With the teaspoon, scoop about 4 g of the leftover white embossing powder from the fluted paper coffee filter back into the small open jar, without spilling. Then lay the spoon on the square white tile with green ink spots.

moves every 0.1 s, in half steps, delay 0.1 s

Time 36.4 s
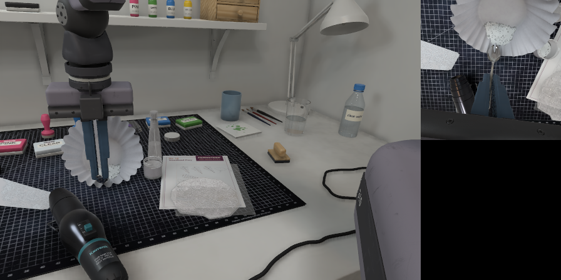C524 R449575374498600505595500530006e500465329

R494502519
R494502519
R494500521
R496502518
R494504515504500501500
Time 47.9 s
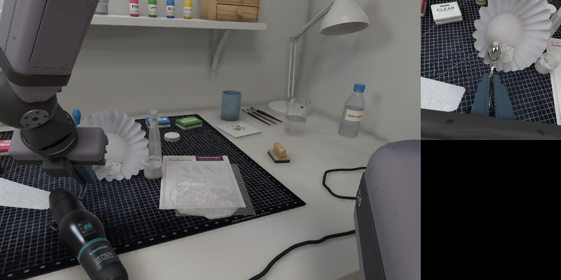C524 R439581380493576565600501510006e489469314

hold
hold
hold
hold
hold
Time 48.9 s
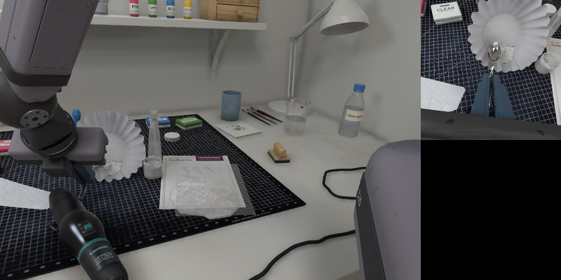C524 R439581380493576565600501510006e489469314

hold
hold
hold
hold
hold
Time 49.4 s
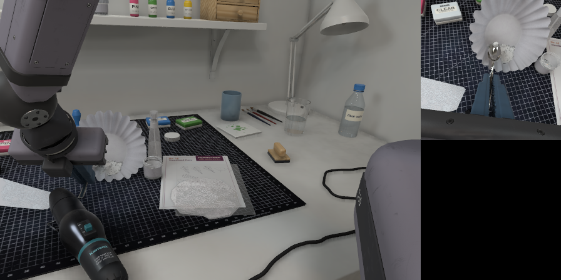C524 R439581380493576565600501510006e489469314

hold
hold
hold
hold
hold
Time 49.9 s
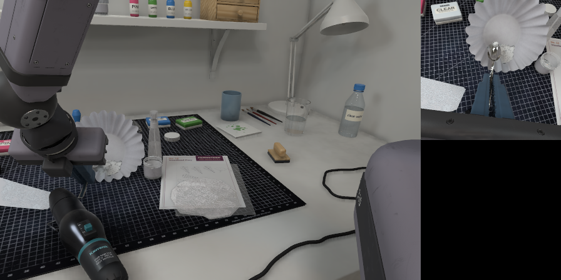C524 R439581380493576565600501510006e489469314

hold
hold
hold
hold
hold
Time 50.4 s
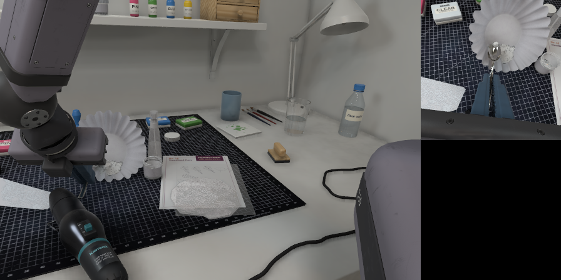C524 R439581380493576565600501510006e489469314

hold
hold
hold
hold
hold
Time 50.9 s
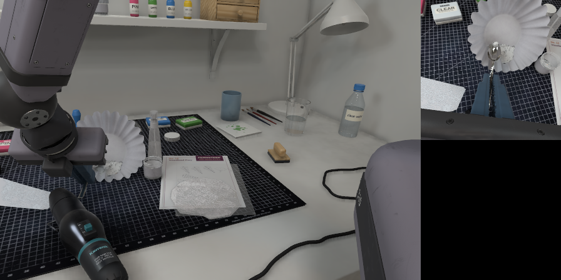C524 R439581380493576565600501510006e489469314

hold
hold
hold
hold
hold
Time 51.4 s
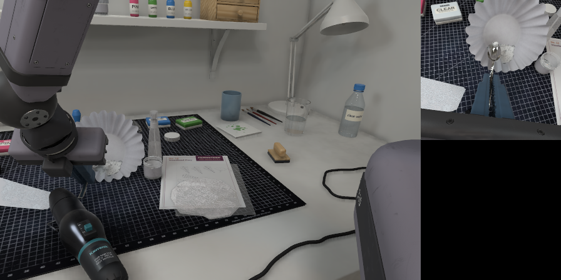C524 R439581380493576565600501510006e489469314

hold
hold
hold
hold
hold
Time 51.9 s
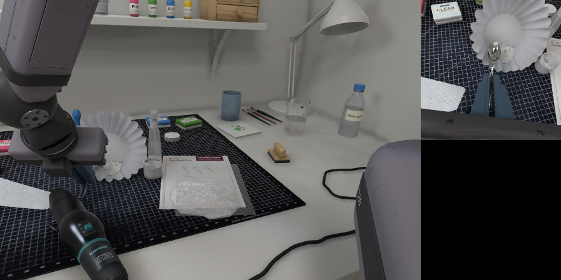C524 R439581380493576565600501510006e489469314

hold
R510496499493496498500
R522492497482490496500
R533488497473486495500
R537486498468486494500
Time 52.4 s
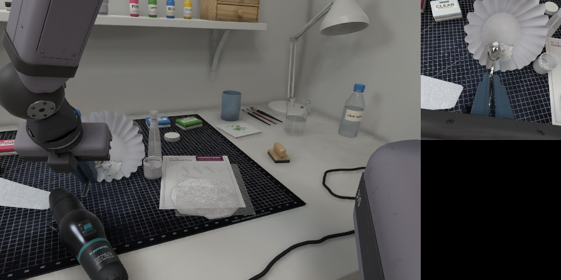C524 R442580380492582557599499515006e494463317

R535486498468486494500
R533486497470484493500
R533486497470484493500
R529486499468486492500
R519492500463490491500
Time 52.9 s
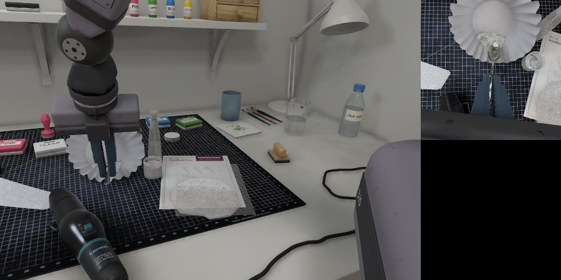C524 R452576380492595531596499528006e503457325

R510498503461492490500
R500502506463496490500
R494500508469498489500
R493500511481498494500
R494502515493500498500
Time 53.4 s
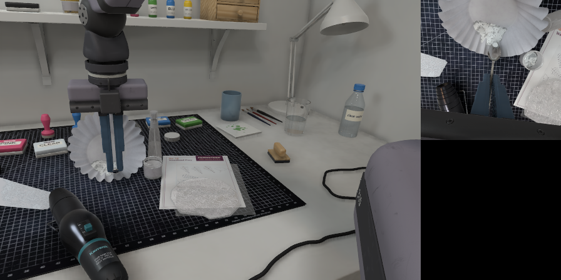C524 R454576381500600501595500532006e503468334

R493502517
R491500518500500500500
R492500520
R492502520
R492502520
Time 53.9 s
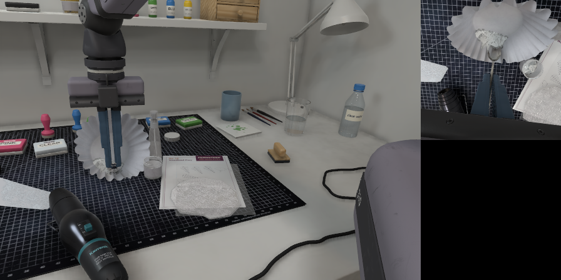C524 R452576386501600497595500533006e501478338

R493502517
R495506510507500502500
R499510503512500504500
R501510497517500507500
R502510495519500506500
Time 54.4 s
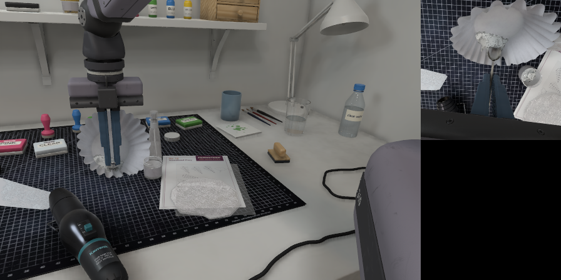C524 R450577389498600504595500533006e502474336

R502510495519500506500
R501512496521500506500
R501512497521500506500
R501512497522500507500
R503512497524502509500
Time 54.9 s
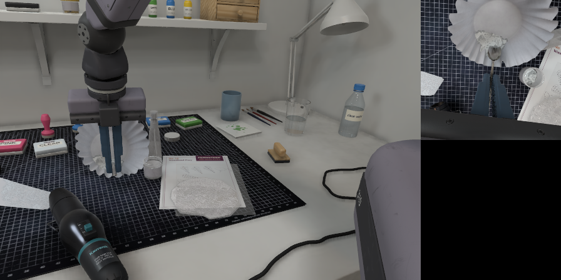C524 R451581388492597523594500533006e502465331

R502512499526502508500
R498510501522500507500
R499506503519500506500
R501504504516500505500
R499504503516500505500
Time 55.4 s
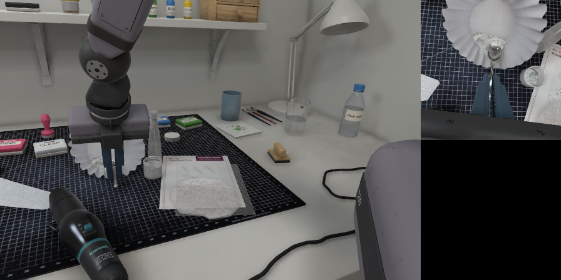C524 R451583388485590542595500533006e501462327

R501502502518502504500
R501498502519502506500
R499492503519500506500
R499488498515500506500
R501488496510500505500
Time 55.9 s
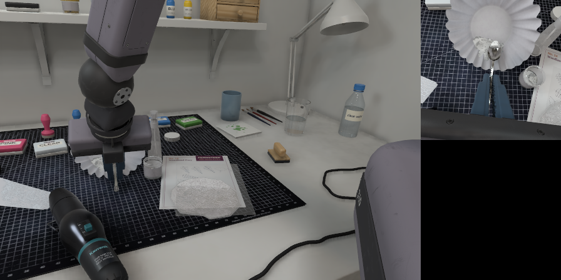C524 R451583388481582555595500532006e499462324

R501492496
hold
hold
hold
hold
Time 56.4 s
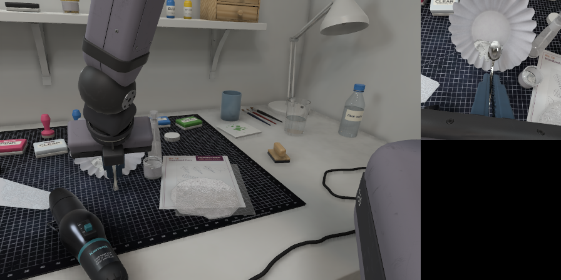C524 R451581387480579558595500532006e499460323

hold
hold
hold
hold
hold
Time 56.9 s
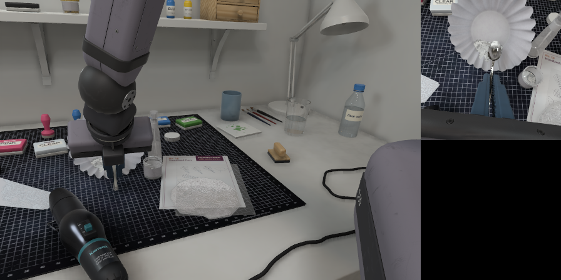C524 R451581387480579558595500532006e499460323

hold
hold
hold
hold
hold
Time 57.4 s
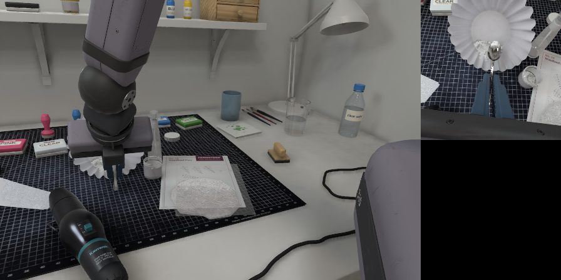C524 R451581387480579558595500532006e499460323

hold
hold
hold
hold
hold
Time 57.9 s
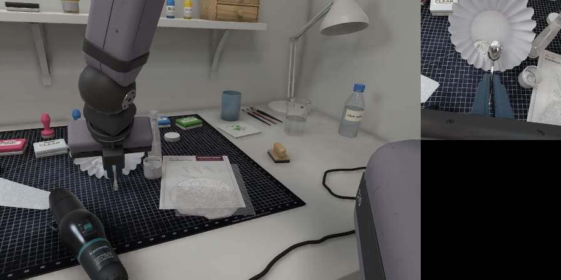C524 R451581387480579558595500532006e499460323

hold
hold
hold
hold
hold
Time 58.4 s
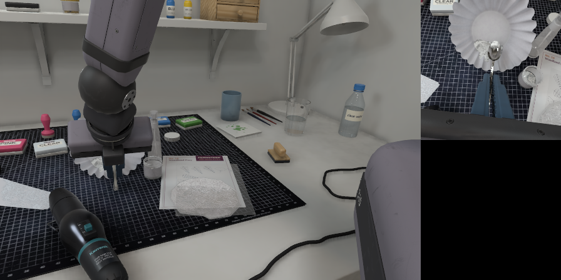C524 R451581387480579558595500532006e499460323

hold
hold
hold
hold
hold
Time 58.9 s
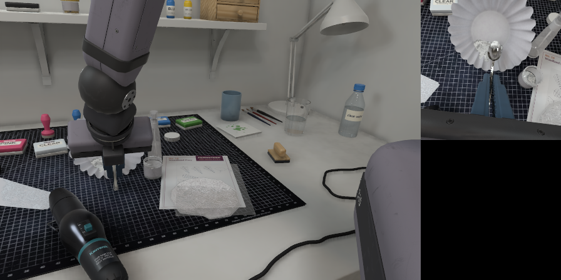C524 R451581387480579558595500532006e499460323

hold
hold
hold
hold
hold
